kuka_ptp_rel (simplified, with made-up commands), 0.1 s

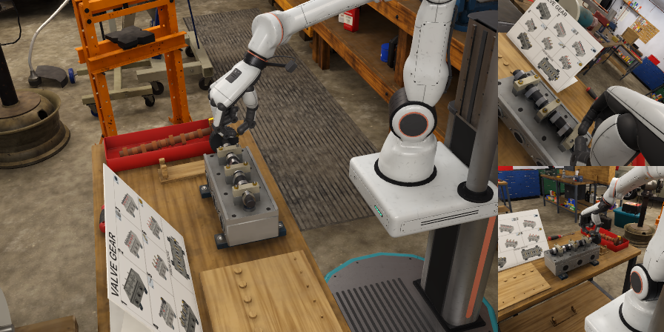R joints 24 -10 124 22 48 -73, 516 -99 184, -1 -2 -100, 96 26 -1, 0, tips 24 54 155, 26 78 157, 9 62 98, -14 58 87, -30 56 79. Torso joints 472. Base. Camera 758 1172 958, -17 -81 -56, -97 24 -5

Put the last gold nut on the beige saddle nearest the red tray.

PTP_REL {A1 1.35, A2 2.32, A3 -2.21, A4 0.40, A5 5.89, A6 -9.80}
